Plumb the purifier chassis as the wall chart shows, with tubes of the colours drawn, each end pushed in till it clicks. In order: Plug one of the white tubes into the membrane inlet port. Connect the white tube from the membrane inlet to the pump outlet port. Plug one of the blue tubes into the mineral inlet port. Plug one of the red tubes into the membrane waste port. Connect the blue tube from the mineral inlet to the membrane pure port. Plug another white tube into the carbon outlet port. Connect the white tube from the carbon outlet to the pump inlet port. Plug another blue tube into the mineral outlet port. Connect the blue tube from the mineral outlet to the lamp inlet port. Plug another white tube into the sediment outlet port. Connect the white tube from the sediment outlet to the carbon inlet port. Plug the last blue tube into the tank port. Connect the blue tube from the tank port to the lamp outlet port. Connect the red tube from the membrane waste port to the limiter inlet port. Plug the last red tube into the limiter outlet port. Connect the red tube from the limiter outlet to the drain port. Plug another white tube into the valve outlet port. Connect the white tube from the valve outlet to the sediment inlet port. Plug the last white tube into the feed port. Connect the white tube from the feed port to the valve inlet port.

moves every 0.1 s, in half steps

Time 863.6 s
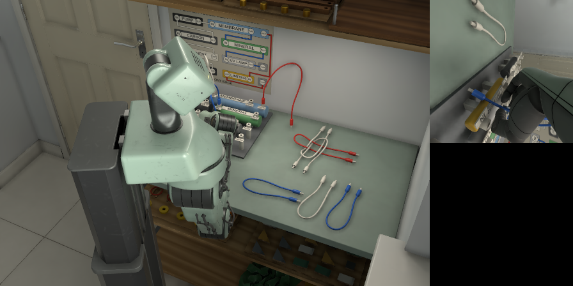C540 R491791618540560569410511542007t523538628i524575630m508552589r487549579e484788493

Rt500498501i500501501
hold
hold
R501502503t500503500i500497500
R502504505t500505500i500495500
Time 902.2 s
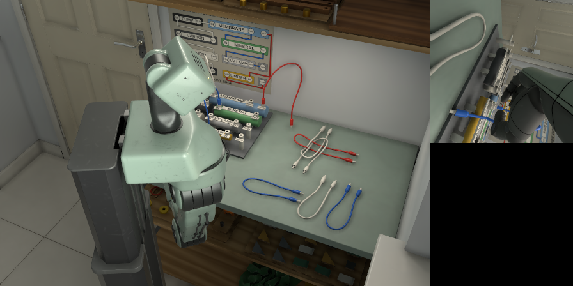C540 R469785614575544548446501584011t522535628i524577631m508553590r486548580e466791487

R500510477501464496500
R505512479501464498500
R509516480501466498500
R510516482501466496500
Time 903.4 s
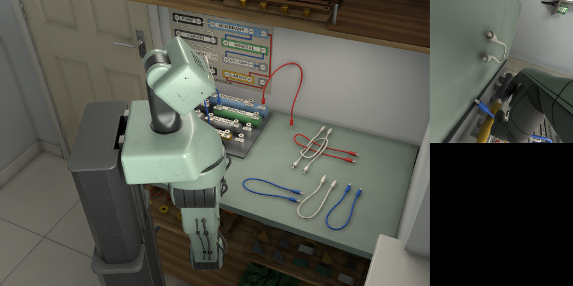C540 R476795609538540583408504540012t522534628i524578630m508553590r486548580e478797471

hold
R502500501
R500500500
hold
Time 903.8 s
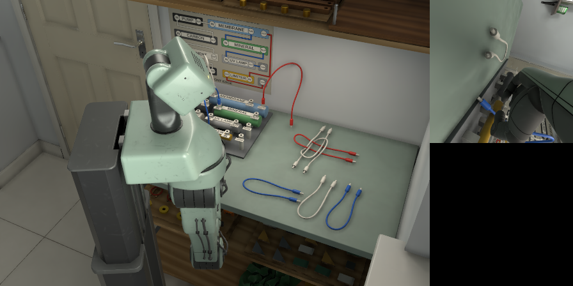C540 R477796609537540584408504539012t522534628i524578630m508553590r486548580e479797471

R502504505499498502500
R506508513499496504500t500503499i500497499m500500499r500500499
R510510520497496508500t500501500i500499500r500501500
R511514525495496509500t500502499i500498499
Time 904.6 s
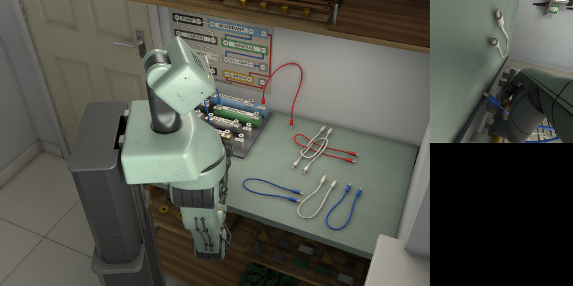C540 R479800616530546584406497535006t522538628i524574630m508553588r486548578e481795478

Ri500502500
hold
hold
R501502503t500504500i500497500
R502504507499500502500t500505500i500496501
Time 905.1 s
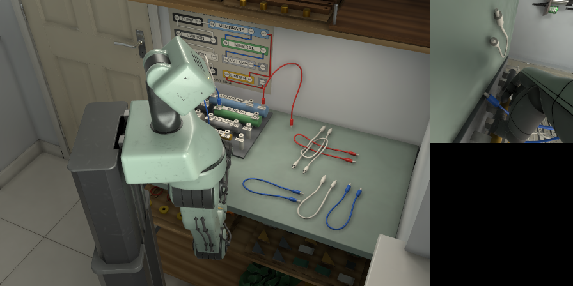C540 R480801617530546583406497535007t522538629i524576630m508553590r486548580e481794479

Ri500496501
Ri501495500
Rt500502500i501494500
Rt500502500i501495500
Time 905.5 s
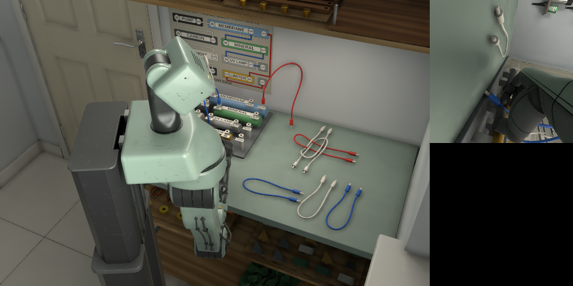C540 R480801617529547583406496535000t523542629i525569631m508553590r486548580e481794479

Rt499503500i500495500
R501500498t500504500i501495500
R496496488t500505500i501494499
R490490480t500501499i500498499
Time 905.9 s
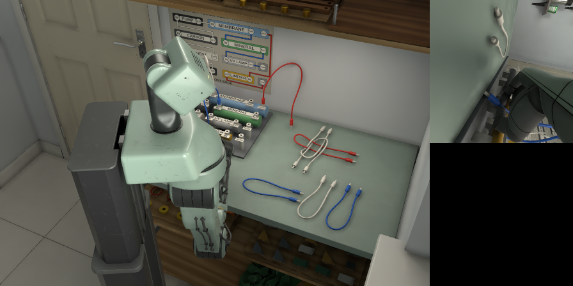C540 R479801616529547583406496535000t523544630i525566632m508553590r486548580e481795478

R488478479t501511494i502489493m500500498r500500498
R491464484t502520488i504481487m500499496r500500496
R494456492t503526484i505476483
R497450497t502522486i504479485m500500496r500500496
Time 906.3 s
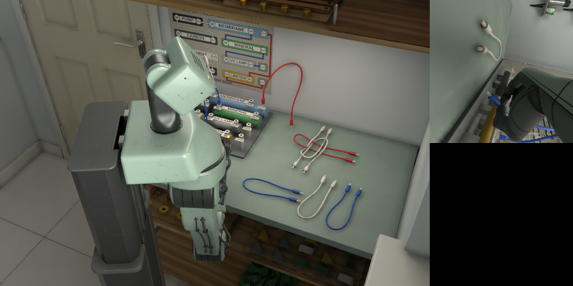C540 R477794613529547583406496535000t524546629i525563630m508552586r487548576e481795477

R499438497t502518489i504483489m500500496r500500497
R499434497t501514492i503487492m500500496r500500497
R500458500t500511494i502489494m500500496r500501497
R499486502m500500496r500501497
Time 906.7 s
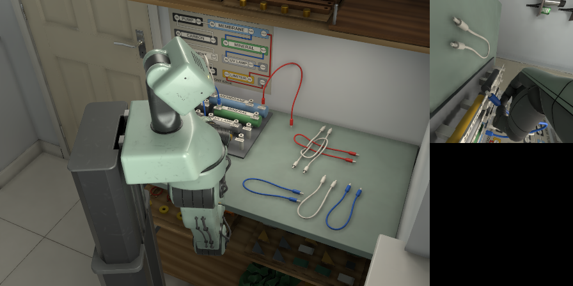C540 R477782612529547583406496535000t524546629i526563631m508552581r486549572e481793482

Rm500500496r500501497
R500500500m500500497r500501497
Rm500501498
Rr500501498
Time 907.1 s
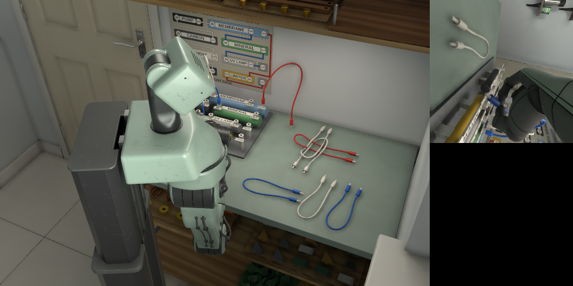C540 R477782612529547583406496535000t525545629i530563631m508553577r486550568e481793482

Rm500502499r500502499
R500498500
R506490502
R511480506
R515474512
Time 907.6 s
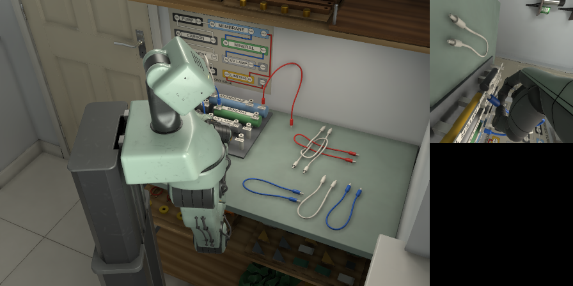C540 R478780613529547583406496535000t525545629i530563631m508554576r486552567e482793483

R519470517
R528470524498500499500
R535470533
R545472543
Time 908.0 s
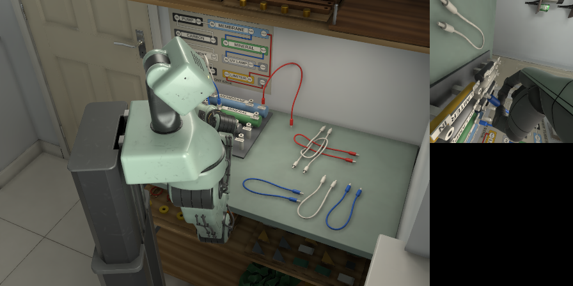C540 R484773618529547583406497535000t525545629i530563631m508554576r486552567e485789491

R554476552498502499500
R559480563498504499500t500513493i498488493
R561486568498506499500
R561492569496506499500t500516491i500486491
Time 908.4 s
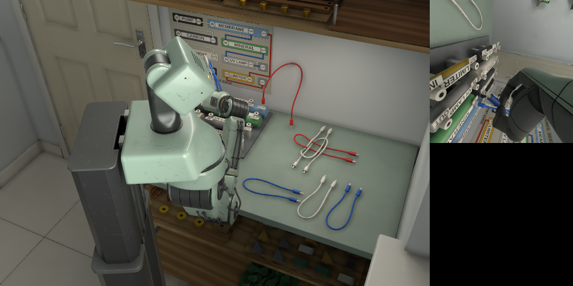C540 R497769632531549582407497537000t524545629i526563631m508554576r486552567e491781504

R563496570497506497500t501518489i503484489
R561498569497506497500t502520488i504482488
R560502571496508499500t502522486i504480486
R559506573496508499500t503524485i505478485
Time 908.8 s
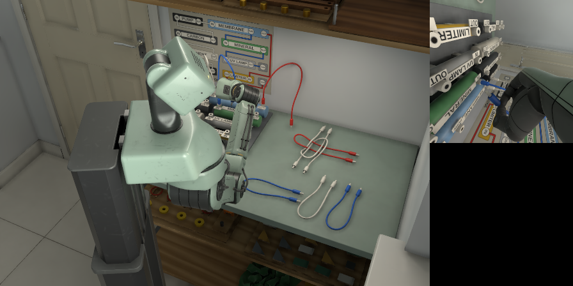C540 R511769647536551578409500542000t524546629i525563630m508554576r486552567e497770517

R558508573497508497500
R551510566497508497500
R546514558497508497500
R538516549497506497500
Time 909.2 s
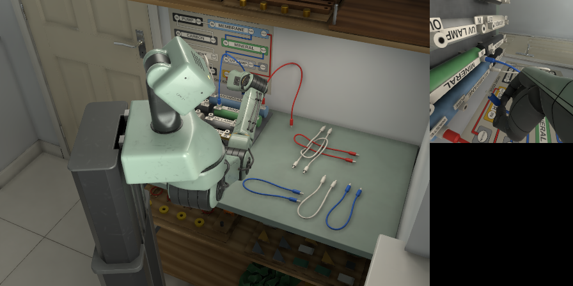C540 R523772662541552574412503547000t524546629i525563630m508554576r486552567e502755528

R530518542496506499500
R522520533
R515520524
R509518516501502498500
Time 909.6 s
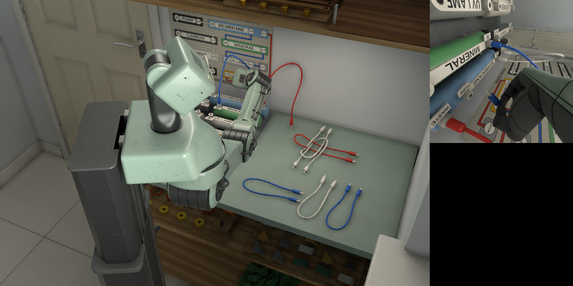C540 R529776670544554572413505549000t524546629i525563630m508554576r486552567e505743534

R505514510
R501508504500500500500t502523486i504479486
Rt502519489i504483489m500500499r500500499
R500500500t501515492i503486492m500501497r500501498
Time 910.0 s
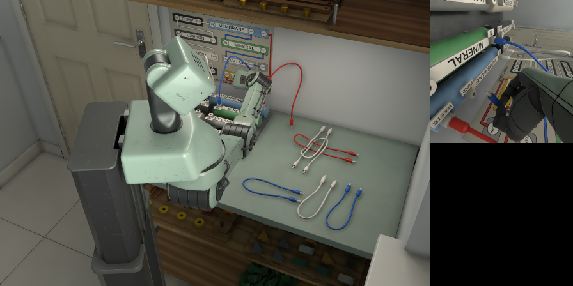C540 R529778671544553572413505550000t524546629i525563630m508554576r486552567e505740536

Rt500512494i502489494m500500498
Rm500499500
Rr500499501
Rm500500501
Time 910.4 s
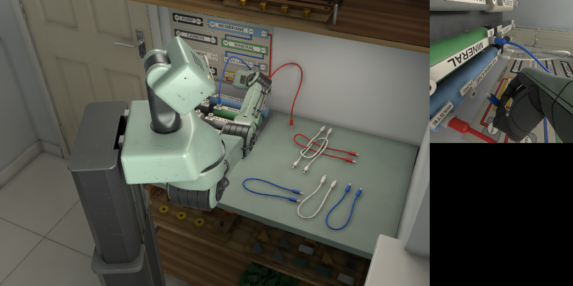C540 R529778672544553572413505550000t524546629i525563631m508554574r486552566e505740536

Rm500500501
hold
hold
hold
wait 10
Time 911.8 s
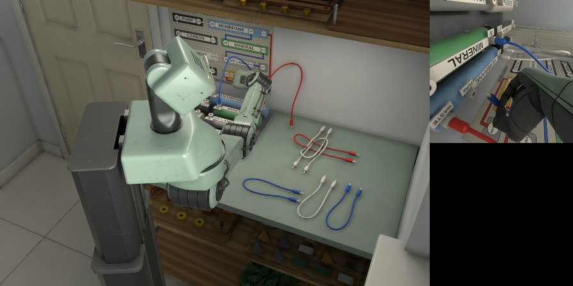C540 R529778672544553572413505550000t524546629i525563631m508554575r486552567e505740536

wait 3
R500498500
Re500512500
Re500522500
R501498498e500528500
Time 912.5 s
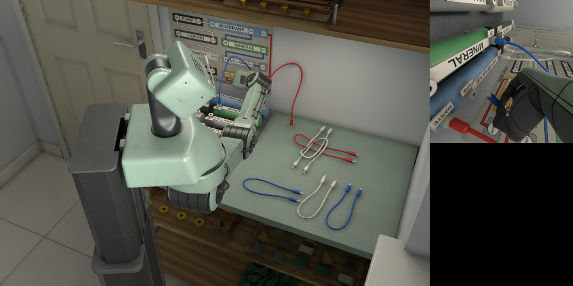C540 R529778672544553572413505550000t524546629i525563631m508554575r486552567e505742536

Re500528500
Re501530503
Re501530503
Re501530504
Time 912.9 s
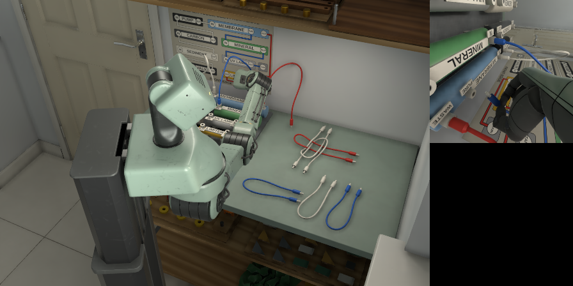C540 R529778671544553572413505550000t524546629i525563631m508554575r486552567e506749536

R500500500e501530504
Re501526504
Re501518504
R500500500e501512503
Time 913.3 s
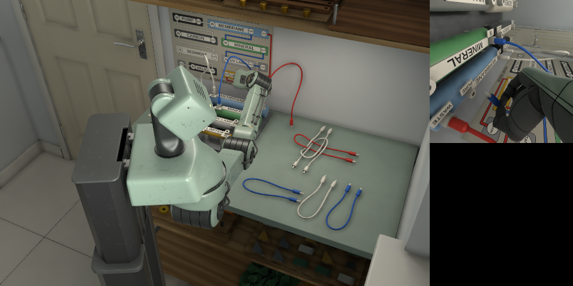C540 R529777671544553572413505550000t524546629i525563631m508554575r486552567e506755537

Re501508503
hold
hold
hold
R498498499503498497500
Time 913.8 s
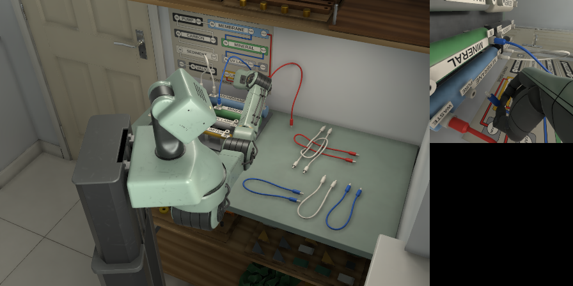C540 R529778671544553572413505550000t524546629i525563631m508554575r486552567e506756537

R498496499507498492500
R499496497508496488500
R499496497511494487500
R501500498513494486500
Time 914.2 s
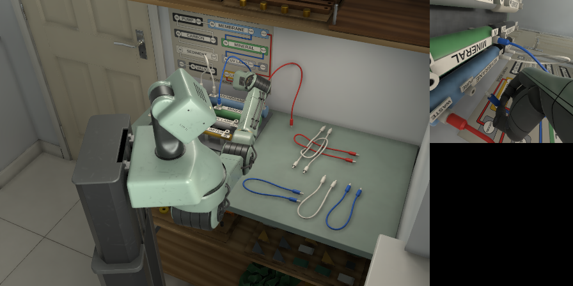C540 R529776671546545577412509547000t524546629i525563631m508554575r486552567e505760535

R501506498514494484500t500514492i502487492
R499508497513496486500t500512493i502489493
R498510499510496489500
R498510499508496490500
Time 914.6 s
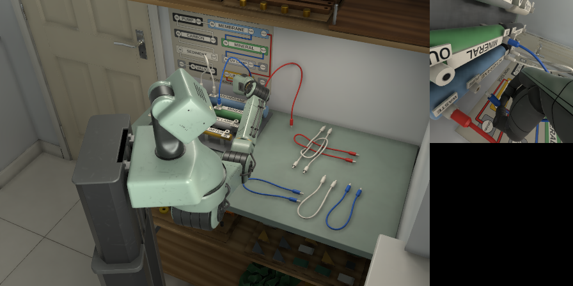C540 R529778671547533582412514545000t524546629i525563631m508554575r486552567e504766532

R501506498506498494500
R501504498503498497500
R500502500
R500500500500500500500
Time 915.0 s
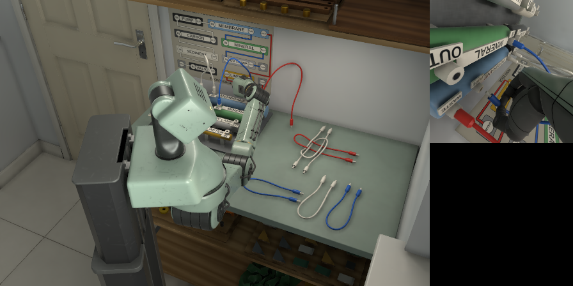C540 R529778671547529584412516544000t524546629i525563631m508554575r486552567e504768531

hold
hold
R500504500503500499500
R500508500505498498500
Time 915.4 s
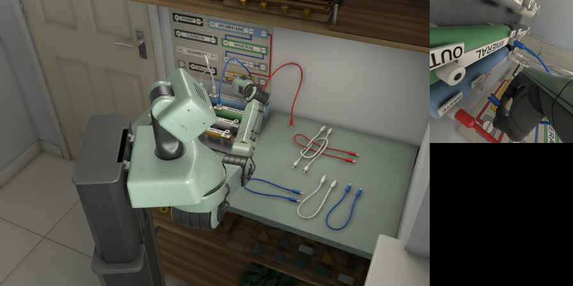C540 R529779671547527584412516544000t524546629i525563631m508554575r486552567e504768531

R498512499
R500510500
R500508500
R501508498
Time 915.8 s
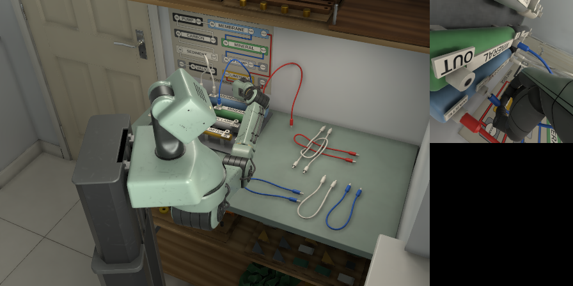C540 R529781671546526585411516544000t524546629i525563631m508554575r486552567e504769530

R499508496
R499504496502500501500
R498502493511500498500t501514492i503487492
R498500489523500495500t501516491i503485491
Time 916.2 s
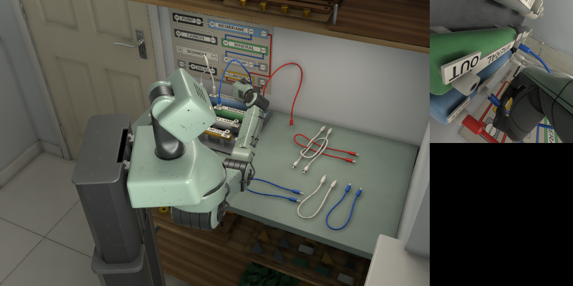C540 R529781670547520586412514545000t523546629i525563631m508554575r486552567e503772529

R496500486530498493500t502518489i504483489
R496500486530498493500t502520487i504481487
R496502486530500493500t503523485i505479485
R498502487527500495500t503525484i505478484
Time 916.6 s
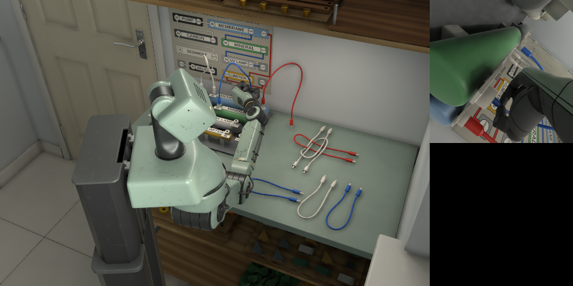C540 R528779668546499589412508546000t523546629i525563631m508554575r486552567e502780523

R499502489512502502500
R501502492494504511500
R498502493487504514500
R498502495484504516500
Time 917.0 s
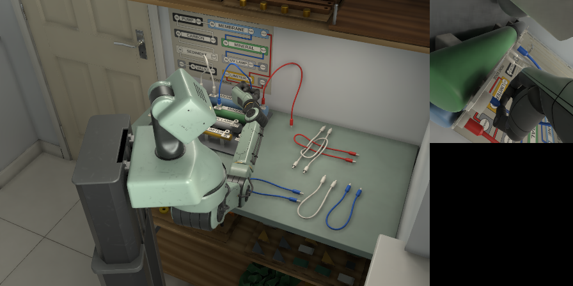C540 R528779666549506587413504548000t523546629i525563631m508554575r486552567e501782521

R499500496482504515500
R499500496482504517500
R499500496482506517500
R499500496482506517500
